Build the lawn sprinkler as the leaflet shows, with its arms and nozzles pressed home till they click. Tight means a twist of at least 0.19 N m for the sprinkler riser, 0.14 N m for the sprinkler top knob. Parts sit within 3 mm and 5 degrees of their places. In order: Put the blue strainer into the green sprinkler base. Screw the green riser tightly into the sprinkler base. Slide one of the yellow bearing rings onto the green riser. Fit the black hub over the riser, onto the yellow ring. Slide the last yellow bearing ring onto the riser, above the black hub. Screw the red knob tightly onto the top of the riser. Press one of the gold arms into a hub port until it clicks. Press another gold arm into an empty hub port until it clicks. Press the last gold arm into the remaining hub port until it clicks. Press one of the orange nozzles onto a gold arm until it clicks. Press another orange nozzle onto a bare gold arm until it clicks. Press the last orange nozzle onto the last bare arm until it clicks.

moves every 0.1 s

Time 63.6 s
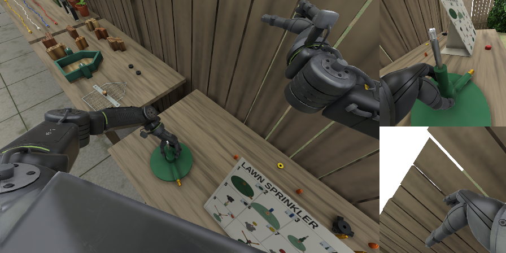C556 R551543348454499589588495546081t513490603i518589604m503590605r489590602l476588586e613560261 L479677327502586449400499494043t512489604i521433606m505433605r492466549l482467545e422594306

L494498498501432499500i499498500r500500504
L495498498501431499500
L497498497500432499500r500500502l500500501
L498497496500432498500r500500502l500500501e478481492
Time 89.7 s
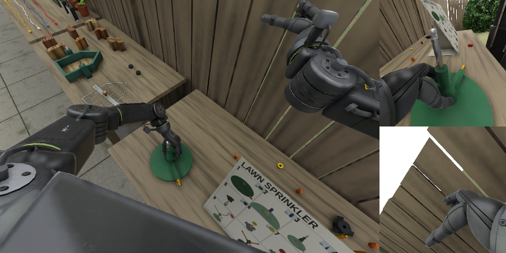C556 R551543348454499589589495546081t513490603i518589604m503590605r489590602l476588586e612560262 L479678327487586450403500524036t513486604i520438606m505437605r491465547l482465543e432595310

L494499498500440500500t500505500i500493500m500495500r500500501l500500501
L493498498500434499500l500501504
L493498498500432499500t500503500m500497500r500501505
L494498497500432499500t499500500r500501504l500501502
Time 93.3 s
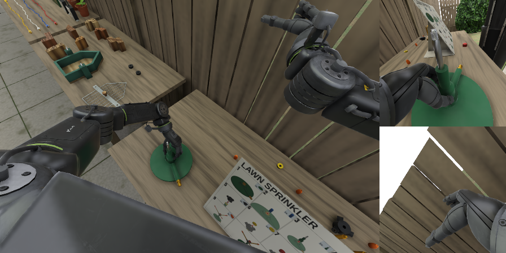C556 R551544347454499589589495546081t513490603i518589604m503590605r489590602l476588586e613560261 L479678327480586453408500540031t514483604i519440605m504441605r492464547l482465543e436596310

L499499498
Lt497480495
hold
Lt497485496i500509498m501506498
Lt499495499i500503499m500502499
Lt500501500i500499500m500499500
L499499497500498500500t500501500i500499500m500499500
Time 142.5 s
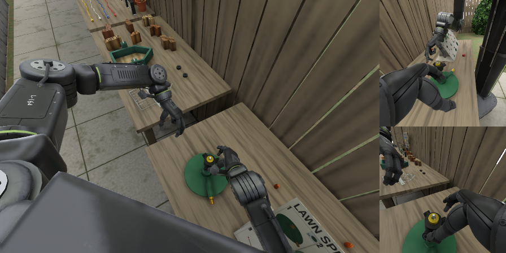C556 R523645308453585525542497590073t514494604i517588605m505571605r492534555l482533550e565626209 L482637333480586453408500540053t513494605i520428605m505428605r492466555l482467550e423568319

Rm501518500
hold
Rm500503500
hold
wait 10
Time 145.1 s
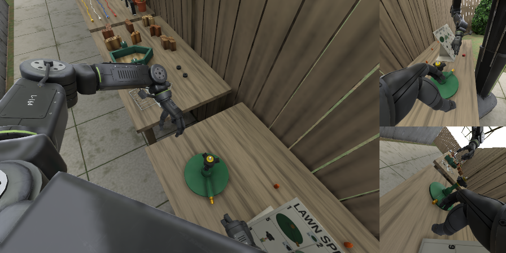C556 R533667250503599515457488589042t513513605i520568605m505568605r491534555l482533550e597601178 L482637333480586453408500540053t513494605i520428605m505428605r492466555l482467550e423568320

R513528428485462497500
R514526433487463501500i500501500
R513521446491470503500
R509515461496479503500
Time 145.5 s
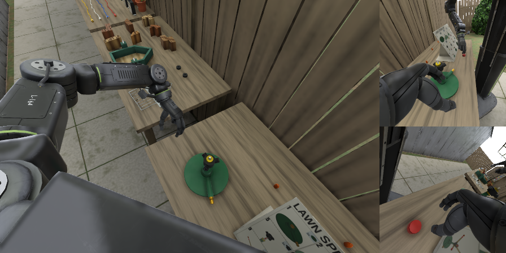C556 R537676227502600501423500564044t513511605i520567605m505568605r491534555l482533550e609590184 L482637333479586453408500540053t513494605i520428605m505428605r492466555l482467550e423568320

R505509476499488502500
R502505487500494501500
R501502494
hold
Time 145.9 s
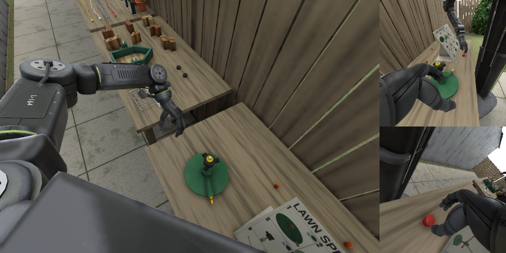C556 R539679221500600501416499555044t512511605i520567605m505568605r491534556l482533550e611588185 L482637333479586453408500540053t513494605i520428605m505428605r492466555l482467550e423568320

hold
hold
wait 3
R499500499
hold
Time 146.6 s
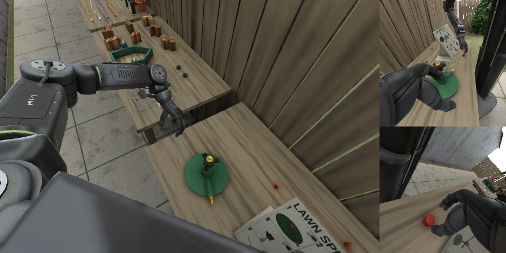C556 R539679221500600501417499555044t512511605i520567605m505568605r491534556l482533550e611588185 L482637333479586453408500540053t513494605i520428605m505428605r492466555l482467550e423568320

R499500499
R499500499
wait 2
R499509498
R499517497499499499500
R500523497
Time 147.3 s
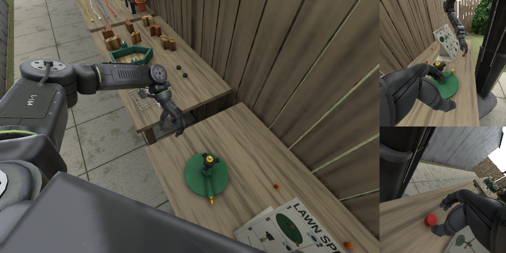C556 R538681220500600500416500555044t512511605i520567605m505568605r491534556l482533550e610590185 L482637333479586453408500540053t513494605i520428605m505428605r492466555l482467550e423568320

R500523498t500503500i500497500m500497500
R500520499500500500500t500505500i500495500m500495500
R500516499t500505500i500495500
R500509499t500505500i500495500m500495500
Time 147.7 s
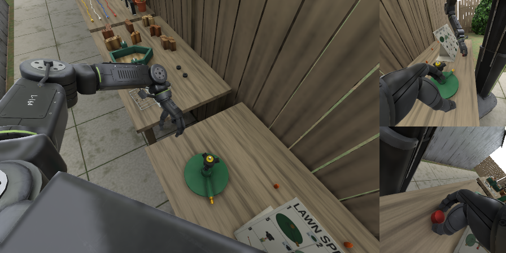C556 R539689220500600500416500554036t513515605i520563605m505563605r491534556l482533550e608594186 L482637333479586453408500540053t513494605i520428605m505428605r492466555l482467550e423568320

R500504499500499500500t500504500i500495500m500495500
Rt500505500i500495500
Rt500505500i500494500m500495500
Rt500505500i500494500m500495500
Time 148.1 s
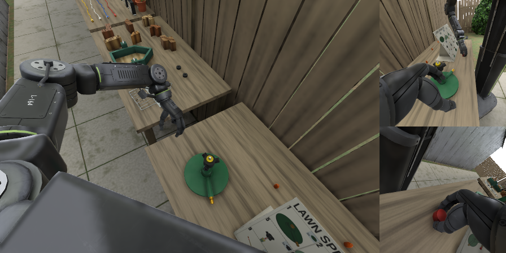C556 R539690220500600500416500554026t513520605i520557606m505558605r491534556l482533550e607595186 L482637333479586453408500540053t513494605i520428605m505428605r492466555l482467550e423568320

Rt500500499i500499500
Rt500505498i500498499m500499499
R500498500t501511497i499496498m500498498r500500498l501500498
R499491500t501516496i499494498m500496498
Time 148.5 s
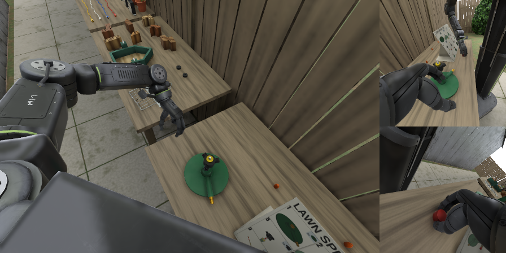C556 R539690220500600499416500554024t512520604i520556605m505557605r491534555l482533550e607595186 L482637333479586453408500540053t513494605i520428605m505428605r492466555l482467550e423568320

R499483503500501500500m500494498r500500497
R498476513498504500500i499493498l501500498
R497470526498506501500t502512497r500500498
R492463541501501502500r500500498l500500498
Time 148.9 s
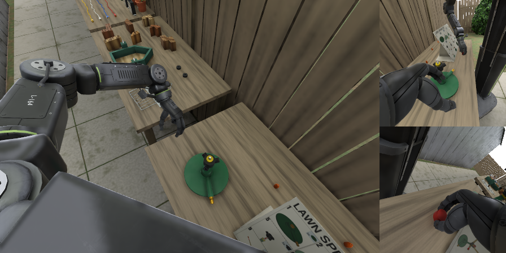C556 R538682224500600498418501557022t512522604i520556605m505557605r492534552l483533547e610592188 L482637333479586453408500540053t513494605i520428605m505428605r492466555l482467550e423568320

R489456551505492503500
R486454558510483504500r500500498l500500498
R485455561512478504500e517496559
R483459565508478504500t501513497r500500498l500501498e512498570
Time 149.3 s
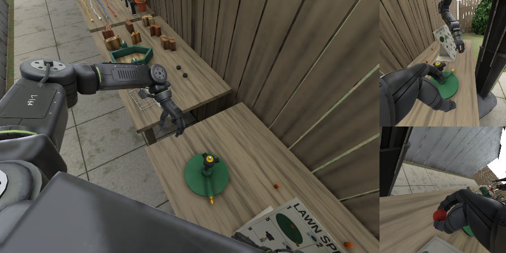C556 R534667244496600507410493544022t513522604i520556605m505557605r492534550l482533545e616591202 L482637333479586453408500540053t513494605i520428605m505428605r492466555l482467550e423568320

R482463568501482502500e505499581
R482465571490489497500e495500590
R482463572482496492500r500501499l500501499
R486459571481506487500
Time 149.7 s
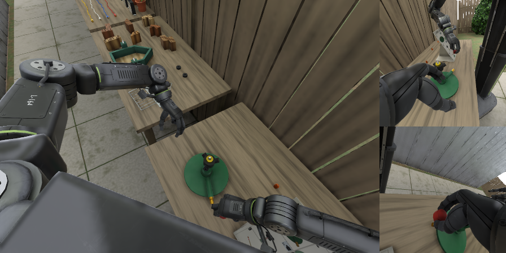C556 R527655268497600499404497529022t513522604i520556605m505557605r492534549l482534544e615591232 L482637333479586453408500540053t513494605i520428605m505428605r492466555l482467550e422568319

R490457569486515484500
R491462569496525484500
R489469569506531488500r500501499l500500499
R484478565512526499500
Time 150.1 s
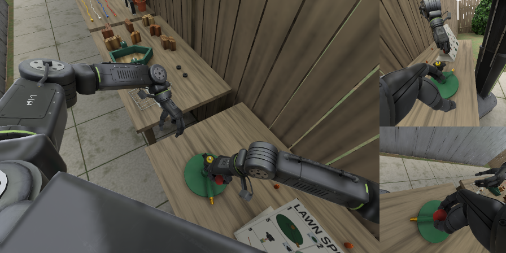C556 R524642292513598487415517551022t513522604i520556605m505557605r492535548l482535543e606590254 L482637333479586453408500540053t513494605i520428605m505428605r492466555l482467550e423568319

R480486558514517509500
R485499540511508511500
R493508523507503509500
R500511509
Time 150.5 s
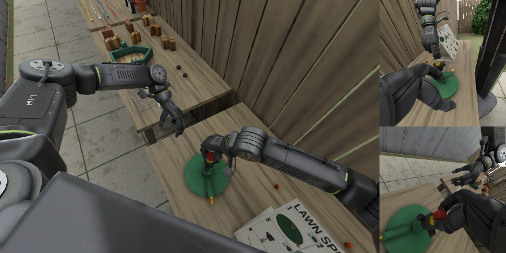C556 R519640309503600498423503564022t513522604i520556605m505557605r492535547l481535543e600593258 L482637333480586453408500540053t513494605i520428605m505428605r492466555l482467550e423568319

R502509503
hold
R500502499501501501500
R500501499
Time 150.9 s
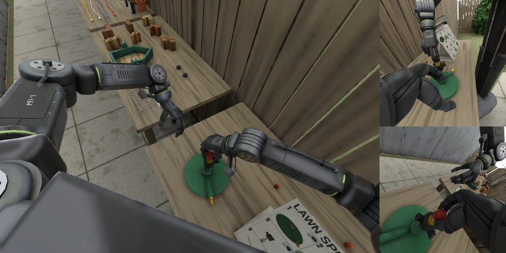C556 R519642310501600500423501564022t513522604i520556605m505557605r492535547l481535543e600594257 L482637333479586453408500540053t513494605i520428605m505428605r492466555l482467550e422568319

Re501497502
hold
hold
hold
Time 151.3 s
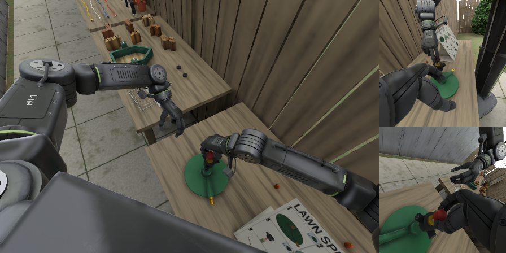C556 R519642310500600500424500565022t513522604i520556605m505557605r492535547l481535543e601593257 L482637333479586453408500540053t513494605i520428605m505428605r492466555l482467550e422568319

hold
hold
R501499498
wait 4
Re504481512
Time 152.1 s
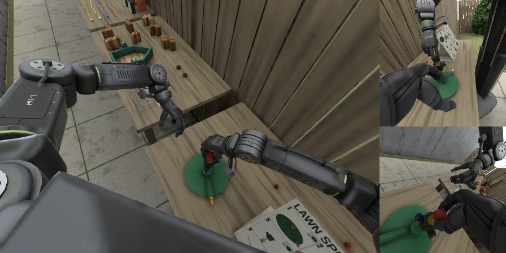C556 R519642310500600500424500565022t513522604i520556605m505557605r492535547l481535543e601593257 L482637333479586453408500540053t513494605i520428605m505428605r492466555l482467550e422568319

Re507462524
R500499499e506448532
Re501444534
Re496442533
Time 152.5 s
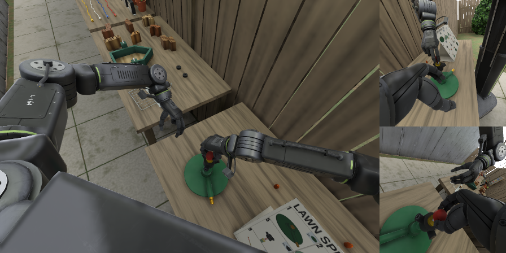C556 R518643310500600500424500565022t513522604i520556605m505557605r492535547l481535543e603579266 L482637333479586453408500540053t513494605i520428605m505428605r492466555l482467550e423568319

Re491443531
Re484444530
Re480448527
Re476453524
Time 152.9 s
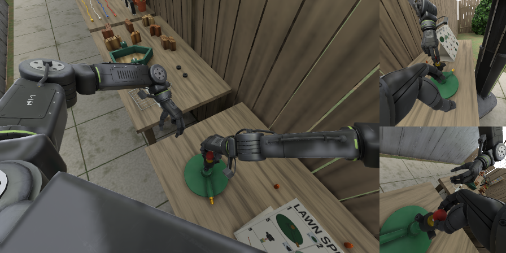C556 R519642310500600500424500565022t513522604i520556605m505557605r492535547l481535543e598560276 L482637333479586453408500540053t513494605i520428605m505428605r492466555l482467550e422568319

Re476460520
R501499498
hold
hold
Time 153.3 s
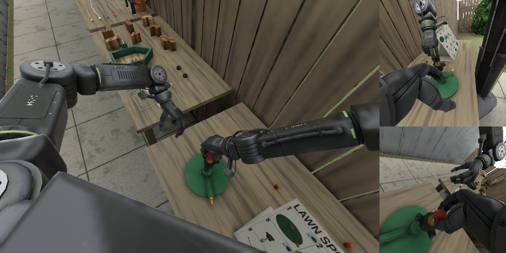C556 R519643310500600500424500565022t513522604i520556605m505557605r492535547l481535543e593551281 L482638332480586453408500540053t513494605i520428605m505428605r492466555l482467550e423568319

hold
R501500499
R501504498499499499500
R502507497498500499500
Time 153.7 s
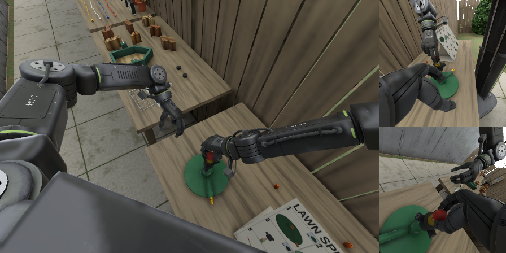C556 R519643310500600500424500565022t513522604i520556605m505557605r492535547l481535543e592551281 L482638333479586453408500540053t513494605i520428605m505428605r492466555l482467550e423568319

R502509497498500499500
R501510498
hold
hold
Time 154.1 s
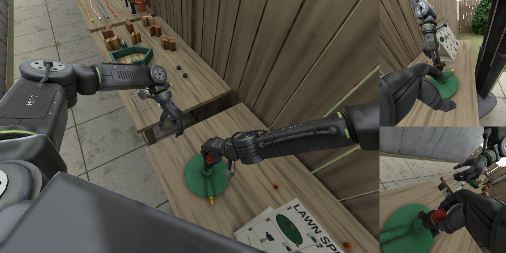C556 R519646310501600498424502564022t513522604i520556605m505557605r492535547l481535543e592553282 L482638333480586453408500540053t513494605i520428605m505428605r492466555l482467550e423568319

hold
R502500498
hold
R501500498500504500500
R501500499500523500500e506519495
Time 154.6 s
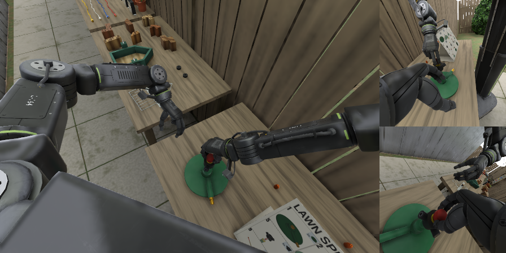C556 R519647309501600498424502565022t513522604i520556605m505557605r492535547l481535543e592553281 L482638333480586453408500540053t513494605i520428605m505428605r492466555l482467550e423568319

R501500499500545500500
R501500499500561500500e498548494
R502500499501568500500e485549499
R501500499501569500500e469536509
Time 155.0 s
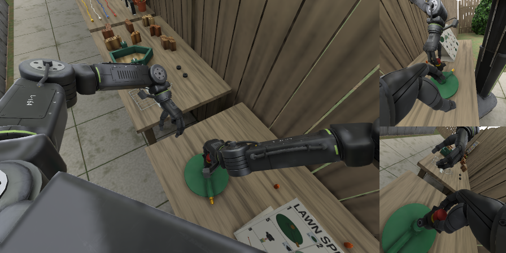C556 R519646310500600497476503597022t513522604i520556605m505557605r492535547l481535543e592566280 L482637333480586453408500540053t513494605i520428605m505428605r492466555l482467550e423568319

R501501498500566500500e446494528
R501500498501547499500e447474530
R502500498501526499500t502511497m499492497r499501499
hold
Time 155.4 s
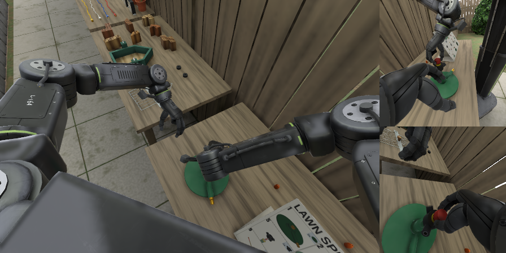C556 R519646310498600498535502593022t512522604i520556605m505557605r492536547l481535543e577564287 L482637332480586453408500540053t513494605i520428605m505428605r492466555l482467550e423568318

hold
hold
R502499498501500499500t500509498i499495499m500495499e493494503
R502498498501500498500t499504500i500498500m500498500e490488505
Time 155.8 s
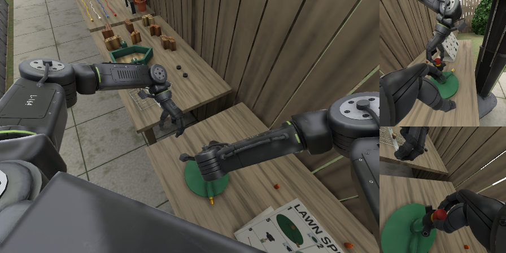C556 R519646310498600499538502593022t514522604i520556605m505557604r491536547l481535542e576563287 L482637332479586453408500540053t513494605i520428605m505428605r492466555l482467550e423568319

R502498498501498498500t499500500i500501500m500501500
R502498498501493499500t499499500m500501500
R502499499500475500500t499498500i500501500m500502500
R502499499500455500500t499498500i500502500m500503500e534494488
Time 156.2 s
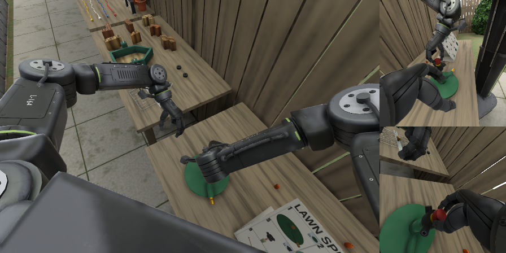C556 R520646310500600500528500596026t514520605i520558605m505558605r491536547l481535542e576559288 L482637332480586453408500540053t513494605i520428605m505428605r492466555l482467550e423568319

R501499499500442500500t499497500i500504500m500504500e548499480
R501499498500436500500m500502500
R500499499501435501500t500497500e526474489
R500499499501434501500t500498500r500499503l500499503
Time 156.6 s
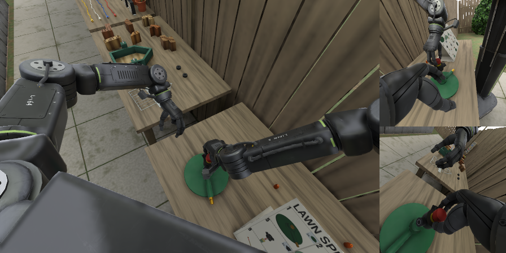C556 R519646310501600499458501591032t513517605i520562605m505562605r491536547l481535542e588556283 L482637333479586453408500540053t513494605i520428605m505428605r492466555l482467550e422568319

R500498499500434501500t499499500i500501500m500501500
R500498498500435500500t499499500r500498506l501499505
R501498498500435500500m501501500r500499503l501499502
R501498498500435501500e470487512
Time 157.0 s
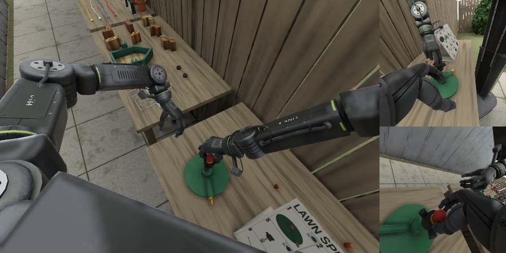C556 R519646310500600501406500535034t513516605i520563605m505563605r491534552l482533547e584544285 L482637333480586453408500540053t513494605i520428605m505428605r492466555l482467550e423568319

R501498498499434501500r500500502l500500501e476504510
R502498498499434500500l500500502e483521508
R503499498499434499500e487534506 Le503501501
R504500498500435498500t500501500i499497500m500498500r500500502l501500502e486543505
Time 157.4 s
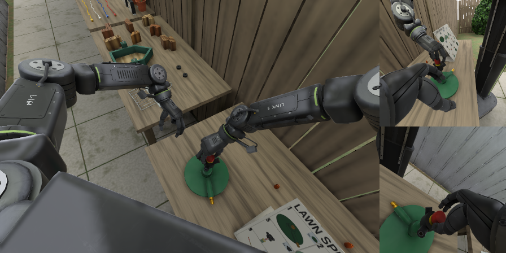C556 R519645309499600500409499458035t513515605i520563605m506563605r491534554l482533548e577548288 L482637333480586453408500540053t513494605i520428605m505428605r492466555l482467550e423568319

R504500499500435498500i499495500m500496500e482546503
R503500499501439499500m500496500e475540504
R502500500500458499500i500495500m500496500
R501499499500478499500i500495500m500496500
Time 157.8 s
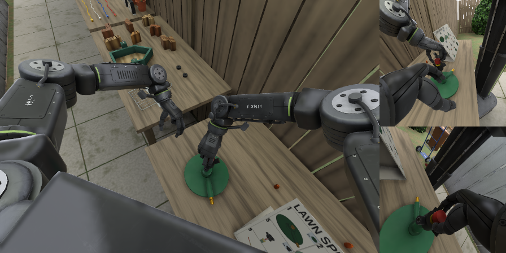C556 R519646309500600500458500409030t513516605i520558605m506558605r491534555l482533550e571561289 L482637332480586453408500540053t513494605i520428605m505428605r492466555l482467550e423568319

Ri500495500m500496500
Ri500495500m500496500
Ri500500499m500498500
R501500499t500506499i500498499
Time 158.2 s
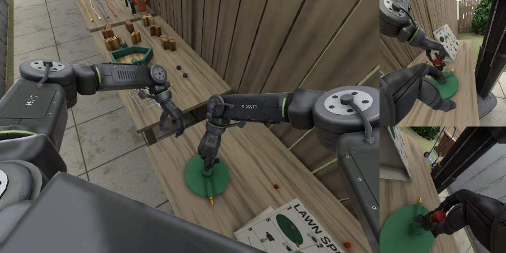C556 R520646309501600500464500407026t513516605i520554605m506555605r491534555l482533550e569562290 L482637333480586453408500540053t513494605i520428605m505428605r492466555l482467550e423568319

Rt500511498i499496499m500497499r500500498l500500498
R501500499500502500500t501515497i499493499m499494498
R501500499500506501500t501513497i499493498m499494497r500500498
R501500499501523501500t500509498m500494498r500500498l501500498e521504494
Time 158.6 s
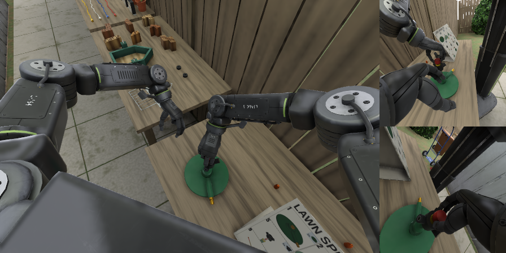C556 R520646309500600500460500408022t513520604i520553605m505555605r491534553l482533548e570562290 L482637332480586453408500540053t513494605i520428605m505428605r492466555l482467550e423568319

R500500499501542500500i499494498r500500498e538506487
R501499499500556500500r500500498l501501498
R501499499500563500500t501511498i499494498r500500498l500500498e549502479
R501499500500565501500t502512497i499493498m499493497r500500498l500500498
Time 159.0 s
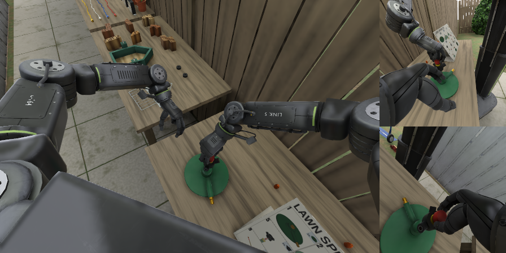C556 R519646310501600500413501452022t511520604i520553605m506556605r491534551l482533545e584562285 L482637333480586453408500540053t513494605i520428605m505428605r492466555l482467550e423568319

R501499500501564501500t503513497m499492497r500500498l500500498
R501499500500552501500t503512497i499492498r500501498
R501499500500538501500r500501498l500501499
R501499499500528501500l500501499
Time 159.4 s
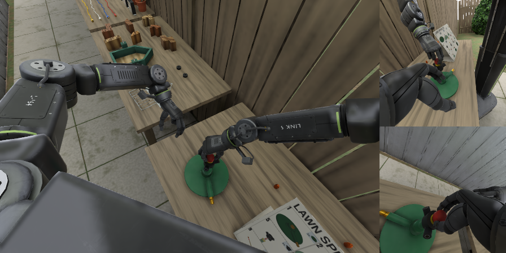C556 R519646310500600499400501508022t513520604i521553605m505555605r492535548l482534544e590554282 L482637333480586453408500540053t513494605i520428605m505428605r492466555l482467550e423568319

R501499499500525501500
R501499498500524501500
R501498499501524501500e476474509
R502499499501524500500t501508498i498494498m500495498r500501499e485485505
